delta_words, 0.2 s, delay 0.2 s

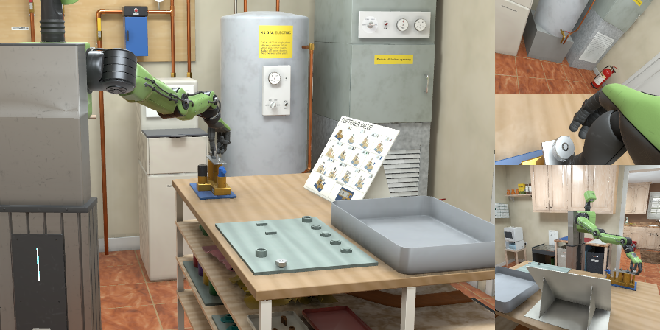R -111 447 2680, 0 100 -1, 48 1 87, 31, tips 11 22 125, 24 68 125, 6 66 125, -10 40 66. Base. Camera 1401, 0 18 98, 100 0 0

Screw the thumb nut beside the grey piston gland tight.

R left 22 away 8 tipaway 1 tipleft 1 close 3t507505499i500501500m500502501r500500499 B500500501
